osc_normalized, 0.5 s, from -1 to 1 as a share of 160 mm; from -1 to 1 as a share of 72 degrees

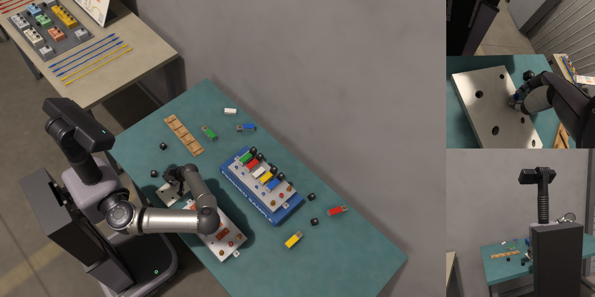R 317 -15 881, 0 0 -100, -47 88 0, 7, tips 13 26 105, 13 53 105, 5 37 62, -8 34 55. Base. Camera 65 -663 2323, 33 39 -86, 81 -59 4

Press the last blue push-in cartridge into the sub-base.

[0.000, 0.000, 0.000, 0.000, 0.000, 0.000, 1.00, 0.007, 0.053, -0.016, 0.008, -0.050, -0.015, 0.000, -0.001, -0.014, 0.000, 0.000, -0.013, 0.000, 0.000, 0.000]
